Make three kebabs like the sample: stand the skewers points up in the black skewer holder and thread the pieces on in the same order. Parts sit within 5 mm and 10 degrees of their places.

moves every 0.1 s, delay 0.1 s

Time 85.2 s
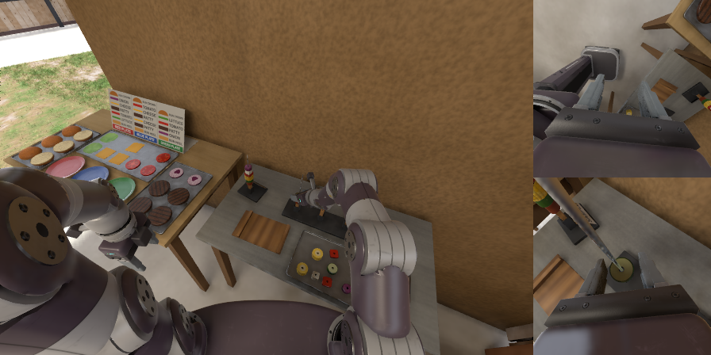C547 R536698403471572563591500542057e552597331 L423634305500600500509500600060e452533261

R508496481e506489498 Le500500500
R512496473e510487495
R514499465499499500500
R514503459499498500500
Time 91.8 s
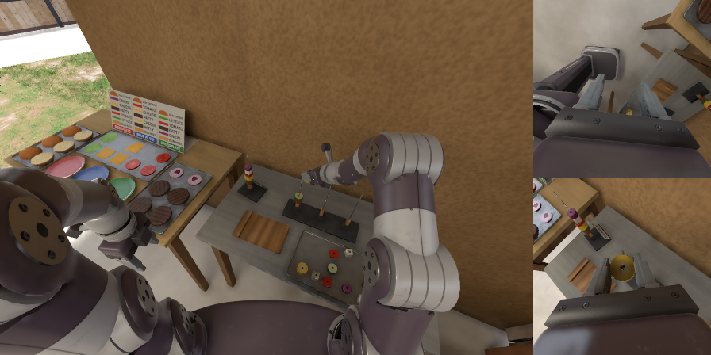C547 R540653394470572563590500543041e553558312 L423634305500600500509500600060e452533261

R489500523
R491501519500500501500
R495503512
R498505504500500500500
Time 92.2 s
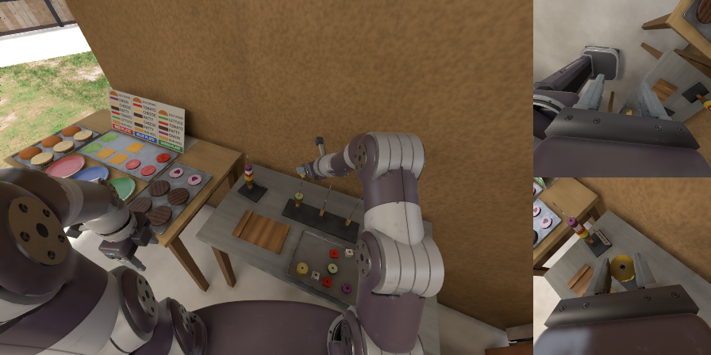C547 R536654402470572562590501543041e552561317 L423634305500600500509500600060e452533260

R500509500
R501519499
R501531500
R500542500
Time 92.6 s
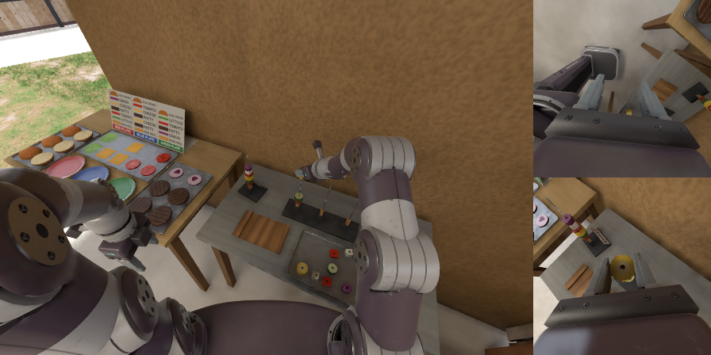C547 R536660403470572562590501543041e551565320 L423634305500600500509500600060e452533261

R500549500
R501551499501501500500
R501550498
R501540499
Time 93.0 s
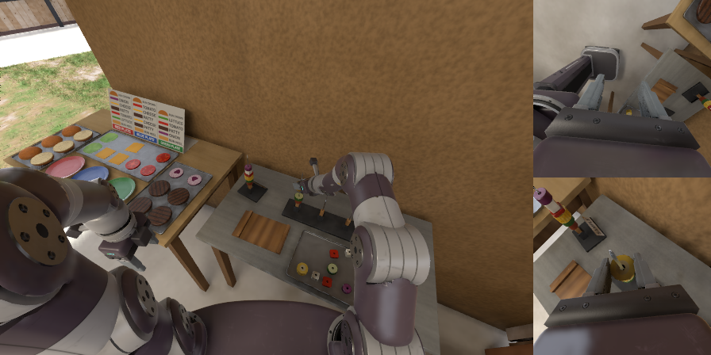C547 R536682403470572562590501543041e552580326 L423634305500600500509500600060e452533260

R500530499e501525511 Le500500501
R501518498
R500507499
hold
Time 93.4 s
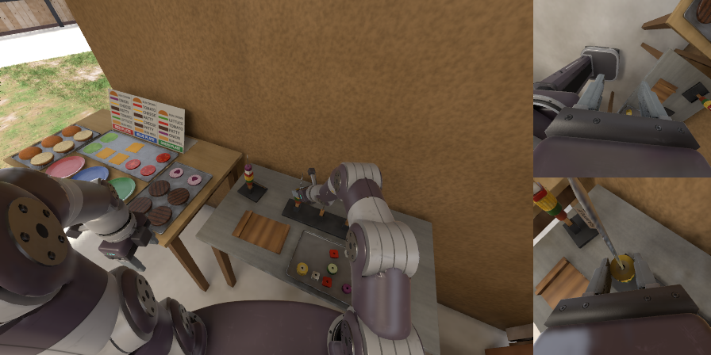C547 R536692404470572563591500542041e552591330 L423634305500600500509500600060e452533261

hold
hold
R501505498499500500516
R501507497
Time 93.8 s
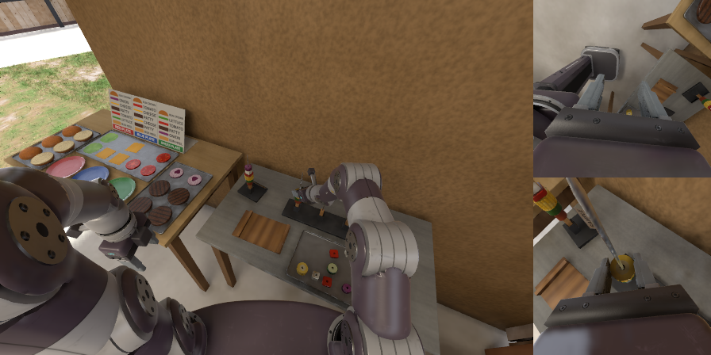C547 R536693404470572563591500542043e552592331 L423634305500600500509500600060e452533261

R502502496
R505498490
R510495480500500499500
R514495471
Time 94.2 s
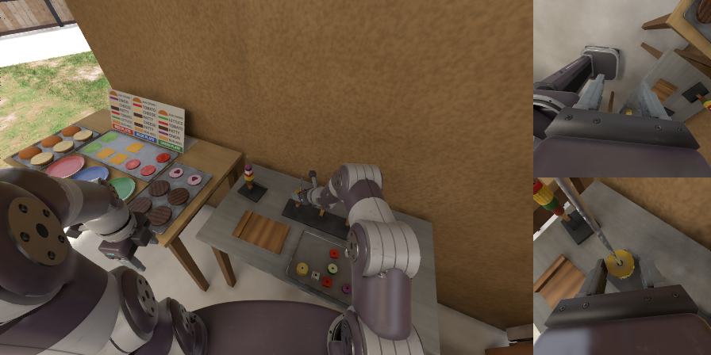C547 R537694400470572563591500542056e553592330 L423634305500600500509500600060e452533260

R520498465
R526501462
R532505460
R535507460
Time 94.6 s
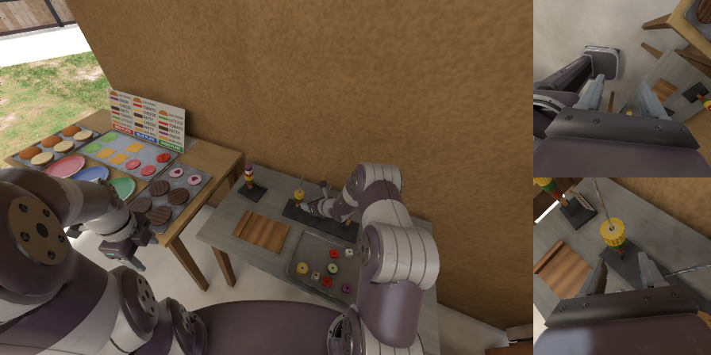C547 R547694386471572563591500542056e559587325 L423634305500600500509500600060e452533261

R537509461499500500500
R537509462
R538509461
R538509461
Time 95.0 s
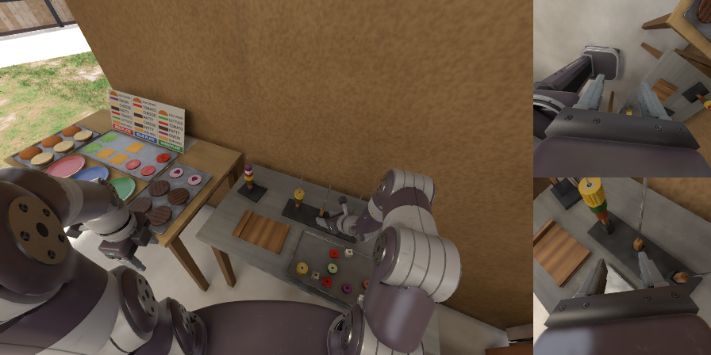C547 R562697369471572562591500542056e572587319 L423634305500600500509500600060e452533261

R537509461
R537509461
R538509461
R538510461
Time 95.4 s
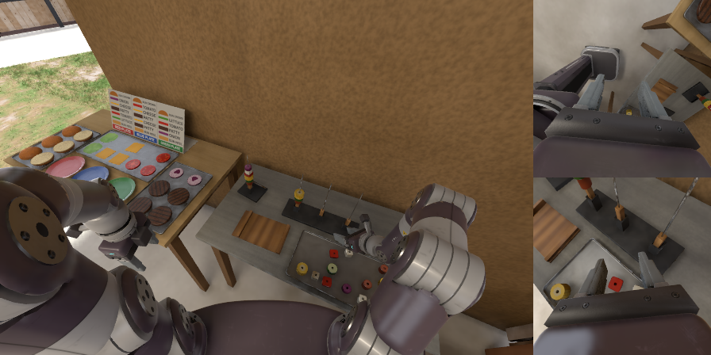C547 R578701353470572563591501542056e588590310 L423634305500600500509500600060e452533261

R538510461499501499500
R537509461
R537509461
R538509460
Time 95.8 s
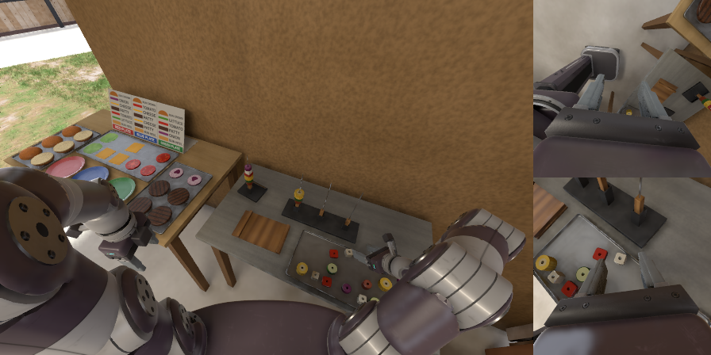C547 R594705337471572563591500542056e602594298 L423634305500600500509500600060e452533261

R537509461
R537509461
R537509461
R537509462
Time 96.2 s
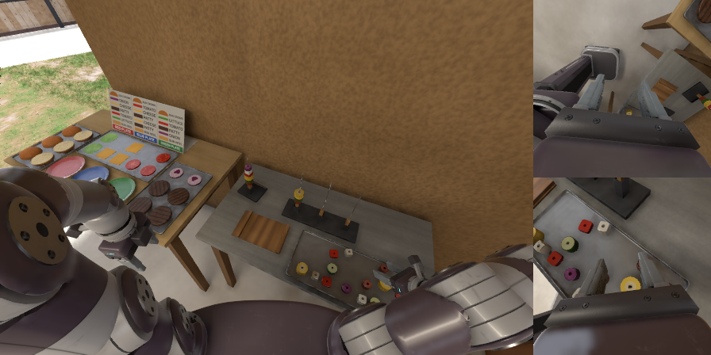C547 R610709321471572563591500542056e614598282 L423634305500600500509500600060e452533261

R534508465
R529507470
R520505479
R512503487
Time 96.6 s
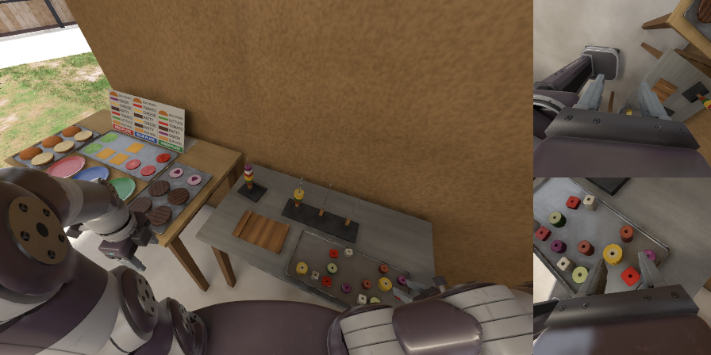C547 R623712308471572563591500542056e620604269 L423634305500600500509500600060e452533261

R506501494499500499500
R501500498
hold
hold
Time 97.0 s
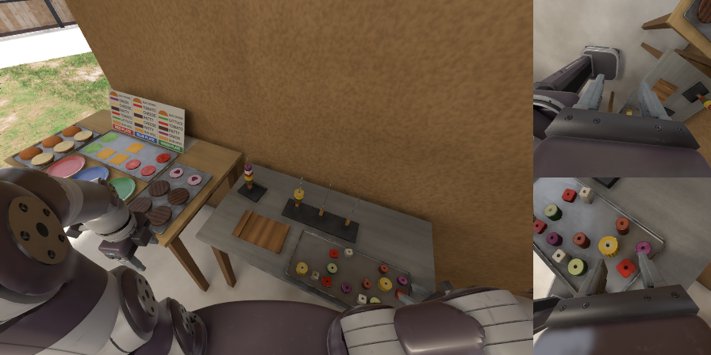C547 R625713306471572563591500542056e621605266 L423634305500600500509500600060e452533261

hold
hold
hold
R499499501
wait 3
R498505503500501500497
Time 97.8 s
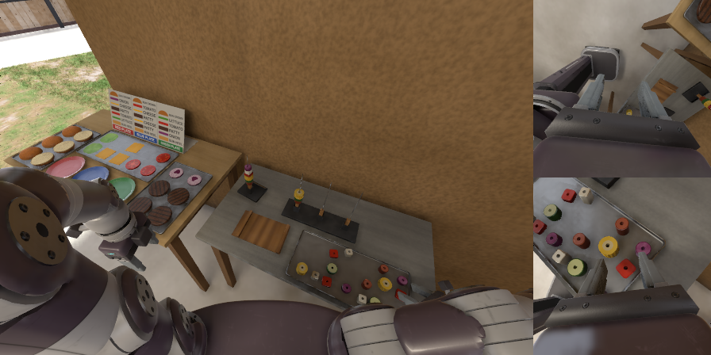C547 R625713306471572563591500542056e621605267 L423634305500600500509500600060e452533261

R497512506500502500500
R497518505500502500500
R499521504
R499518502
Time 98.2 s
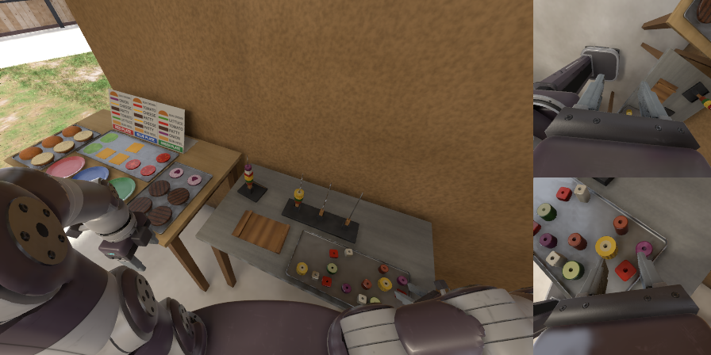C547 R625718308472572563592501540053e621609268 L423634305500600500509500600060e452533261

R499511500
R499504499501501499500
R499501500
hold
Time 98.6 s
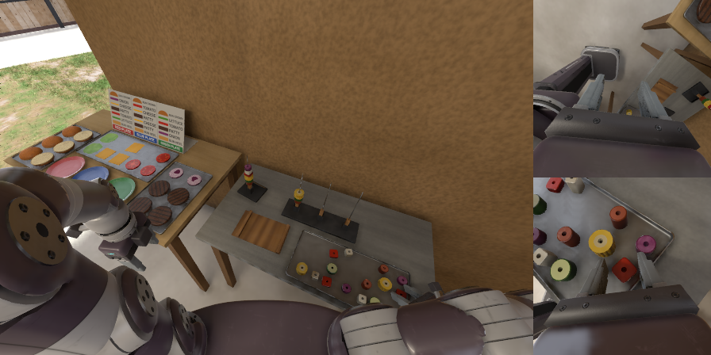C547 R624724308473572564592500539053e621615268 L423634305500600500509500600060e452533261

hold
hold
R499499500500500500486
hold
hold
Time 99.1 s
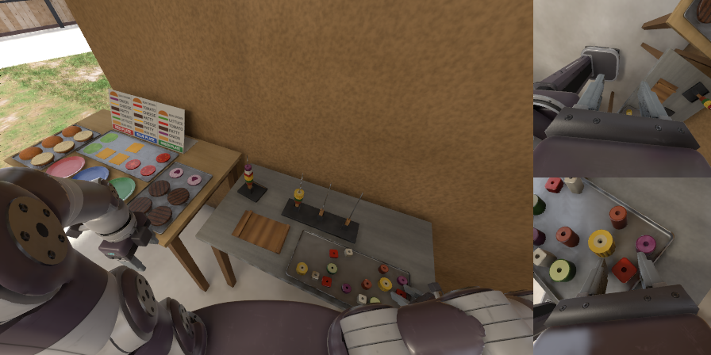C547 R624724308473572564592500539046e621615268 L423634305500600500509500600060e452533261

hold
R500496499
R499492499
R497484502
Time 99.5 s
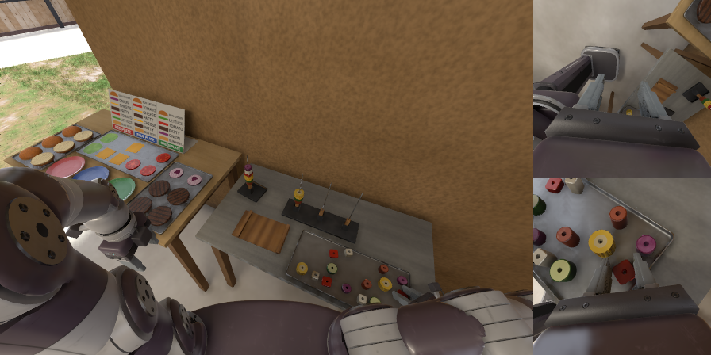C547 R625723308473572564592500539039e621615268 L423634305500600500509500600060e452533261

R494476505
R488471511
R481470519500499500500
R474471526
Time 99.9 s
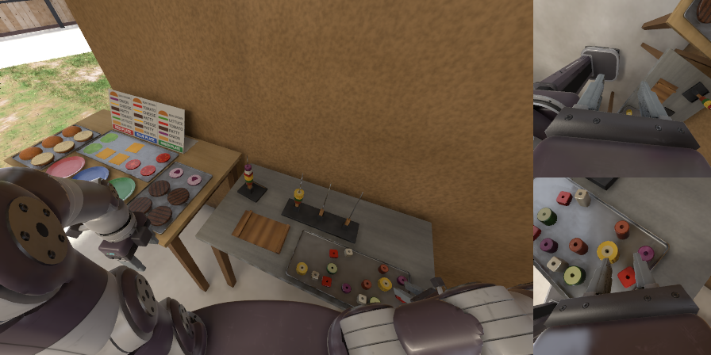C547 R622715310473572564592500539039e620606270 L423634305500600500509500600060e452533261

R469474530500498501500
R467475533
R466476534501498501500
R465475534
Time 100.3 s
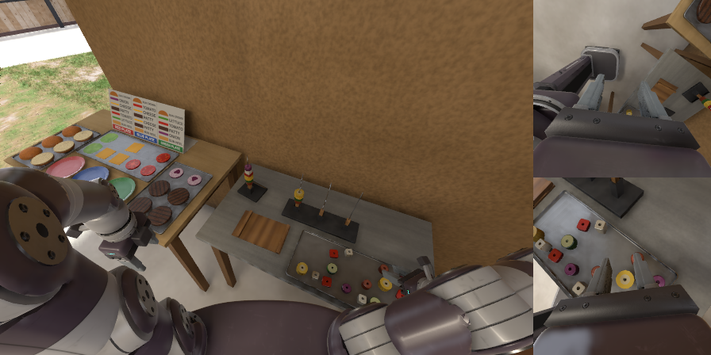C547 R610703322472573563591500541039e613593281 L423634305500600500509500600060e452533261

R465475533501498500500
R465475534501498500500
R465476534501498501500
R465476534501498501500
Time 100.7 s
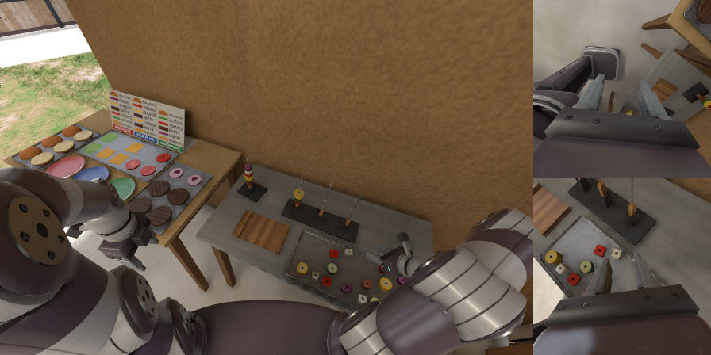C547 R596693337471573562590500543039e602583293 L423634305500600500509500600060e452533261

R466475533
R466475533501498500500
R466475533
R466475534501498501500e471482517 Le500500500
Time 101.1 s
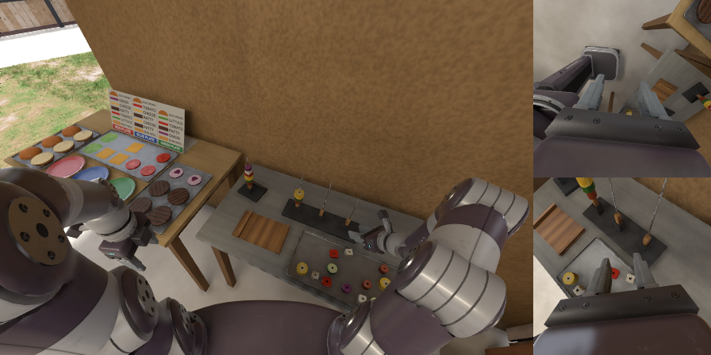C547 R581683350469573561589500545039e588574302 L423634305500600500509500600060e452533261

R466475534
R466476533501498501500
R466475533
R466475533501498500500
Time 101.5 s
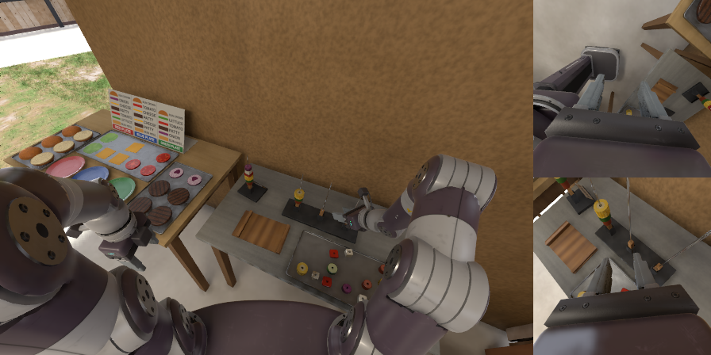C547 R567673365468572561588500547039e575566307 L423634305500600500509500600060e452533261

R466475533
R467475532500498501500
R468475532
R471476531
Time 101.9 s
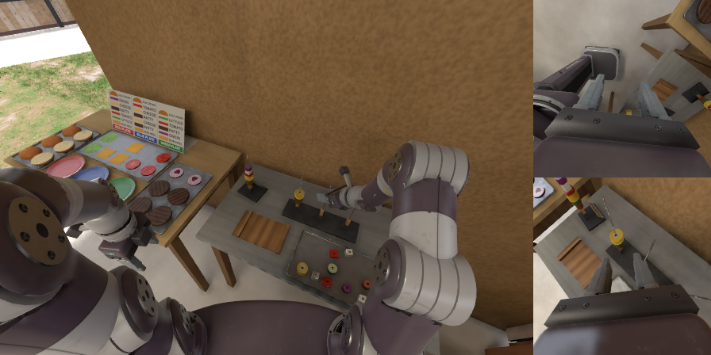C547 R553663379466572560587500549039e563561310 L423634305500600500509500600060e452533261

R475478528501499500500
R483483521
R490488514
R495493507
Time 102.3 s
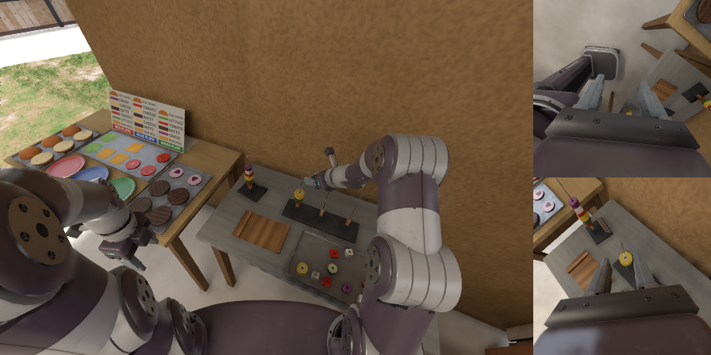C547 R542655391466572560587500550039e556559312 L423634305500600500509500600060e452533261

hold
hold
hold
hold
hold
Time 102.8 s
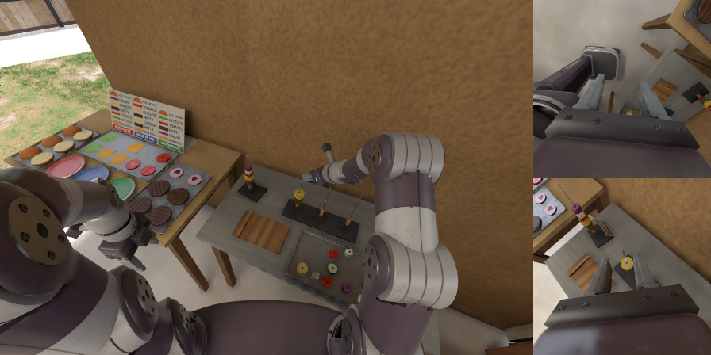C547 R541653393466572560587500550039e555559313 L423634305500600500509500600060e452533261

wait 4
R501499498
R501499497
hold
hold
hold
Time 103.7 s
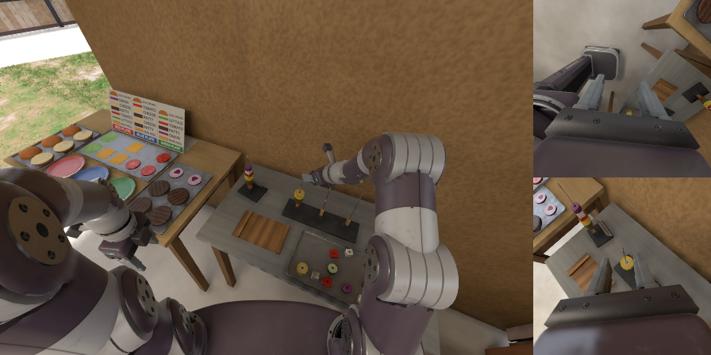C547 R541654393466572560587500550039e555559313 L423634305500600500509500600060e452533261

R502503496500499500517
R505508492500498500500
R509517485500497500500
R513525479500496500500
R516532474500495500500
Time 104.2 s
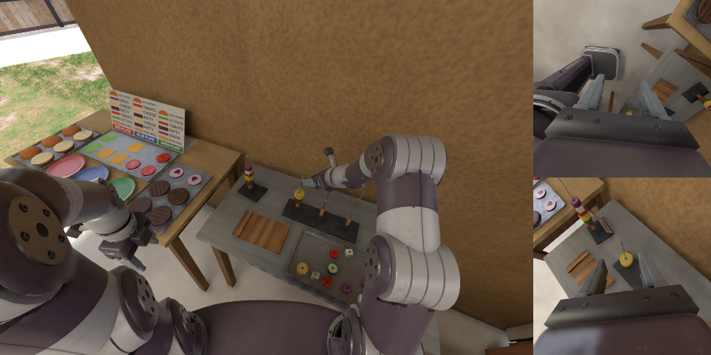C547 R543658390464572559585500552056e558560313 L423634305500600500509500600060e452533261

R518536470500494500500
R518538469500494500500
R519539469500494500500
R519538469500494500500
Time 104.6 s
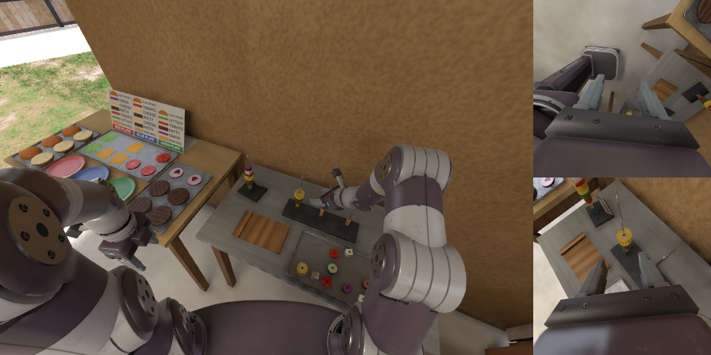C547 R550673378459572556581500559056e566569315 L423634305500600500509500600060e452533261

R519538469500494500500
R518538469500494500500
R518538469500494499500
R519539468499494499500
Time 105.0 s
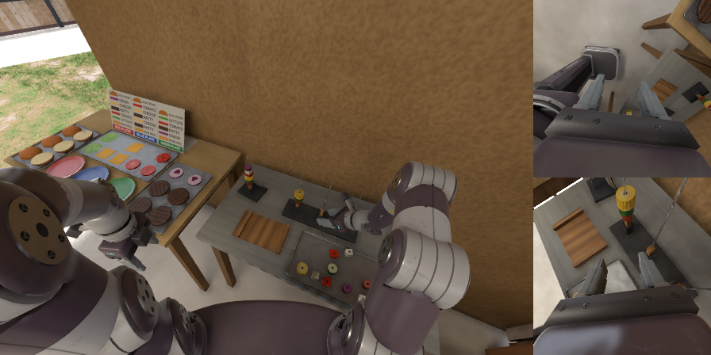C547 R558689365453571552575500566056e577581316 L423634305500600500509500600060e452533261

R518537470499494500500
R517534472500494500500
R515529475500495499500
R510520482
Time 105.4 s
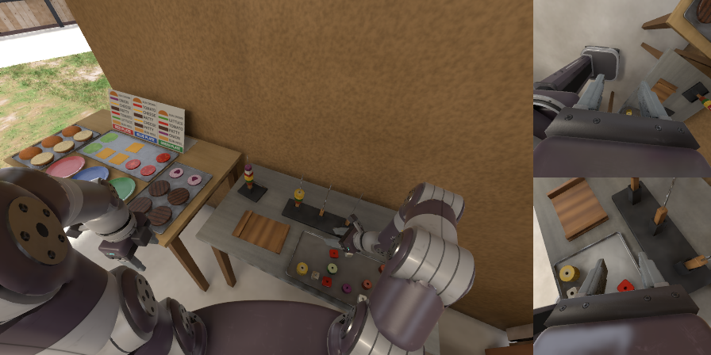C547 R566705352448571547568501573056e589596314 L423634305500600500509500600060e452533261

R505512489500499499500
R502505495
hold
R500499499499500500500
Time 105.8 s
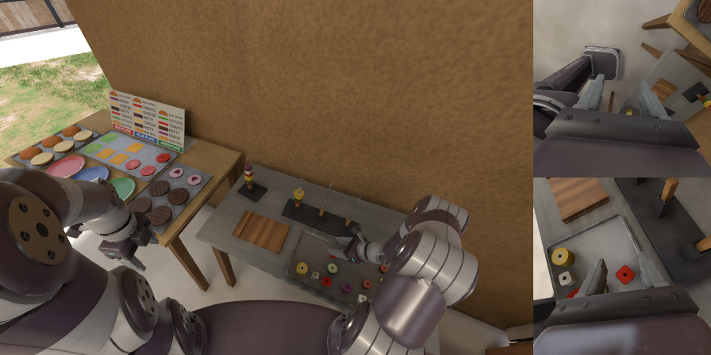C547 R569712347448572546566500575056e593601312 L423634305500600500509500600060e452533261

hold
hold
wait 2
R499499500
hold
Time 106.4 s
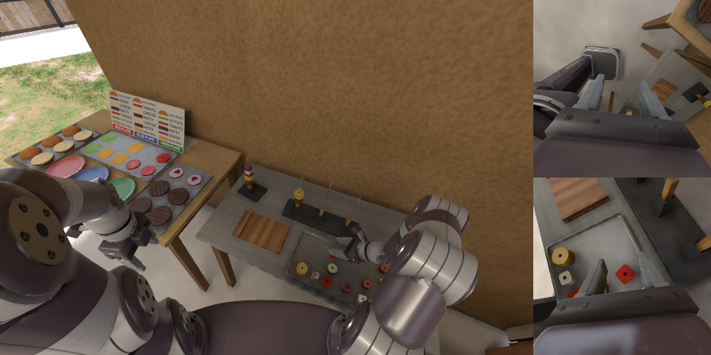C547 R569712347448572545566501575056e593601312 L423634305500600500509500600060e452533261

R499499500
hold
hold
R500506497500499500500
R500514496501498500500
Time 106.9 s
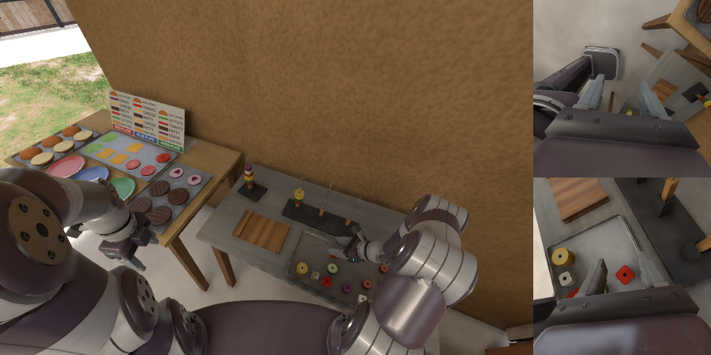C547 R569712347448572545566501575056e593601313 L423634305500600500509500600060e452533261

R501522496
R501525496500499500500
R500520498
R500512499
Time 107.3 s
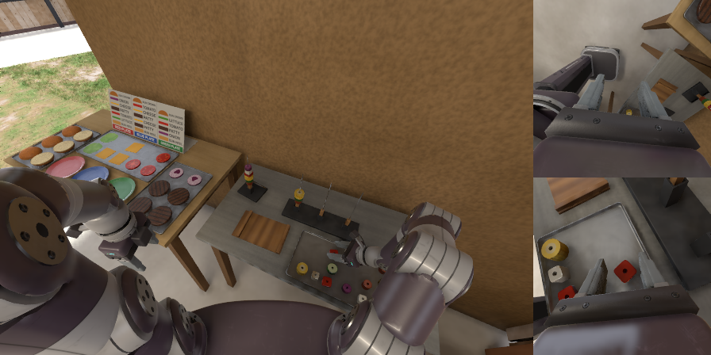C547 R569720346446572544564501577056e595610313 L423634305500600500509500600060e452533261

R500505499
R500501500501500499500
hold
hold
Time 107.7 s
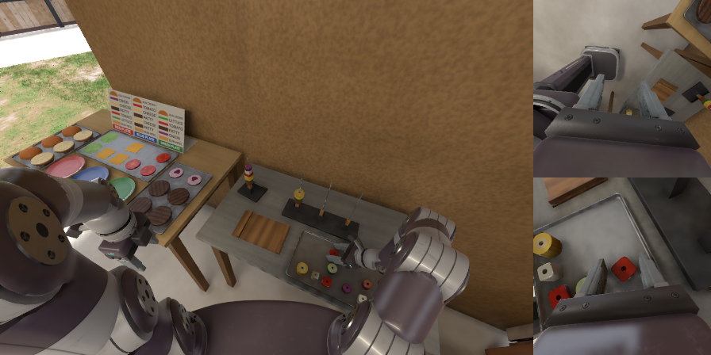C547 R569724346446572545564500577056e595614313 L423634305500600500509500600060e452533261

hold
R500499499500500500483
hold
hold
hold
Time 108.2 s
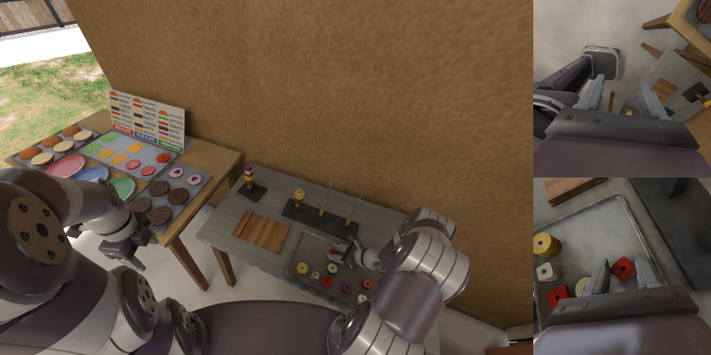C547 R569724346446572545564500577044e595614313 L423634305500600500509500600060e452533261

hold
R499499499500500500496
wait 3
R500493499
R500486500500501500500
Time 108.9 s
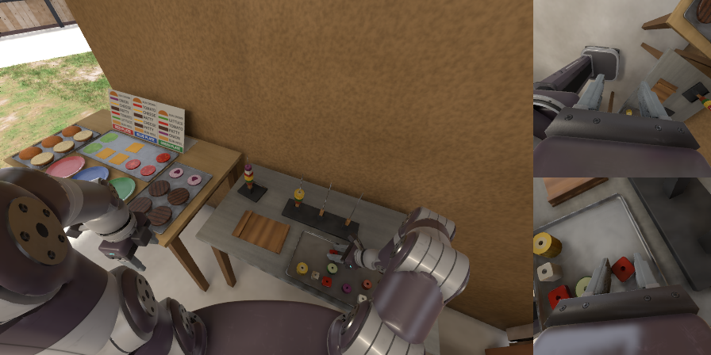C547 R569724346446572545564500577042e595614313 L423634305500600500509500600060e452533261

R498477503
R495468506500502500500
R490461513500503500500
R486458520500505500500
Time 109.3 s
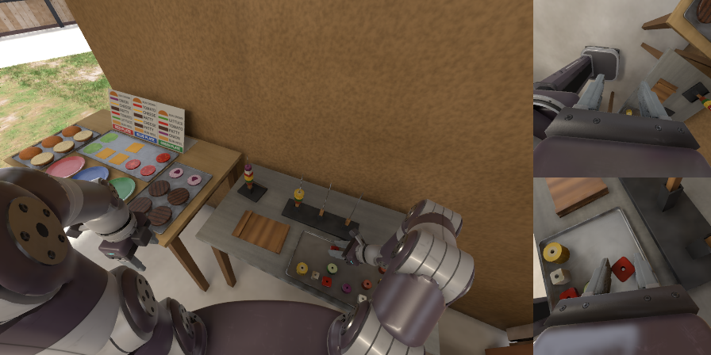C547 R568715347448572546566500575042e593604313 L423634305500600500509500600060e452533261

R483456526500506501500
R481457529500507501500e474462509 Le500500500
R481457530501507501500
R481457530501507501500
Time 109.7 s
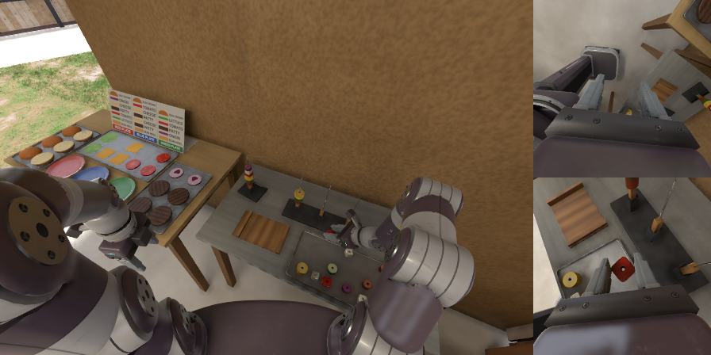C547 R562697358452573550572500569042e583587316 L423634305500600500509500600060e452533261

R481458529500507501500
R481458529500507500500
R481457530501507500500
R481458529501507501500
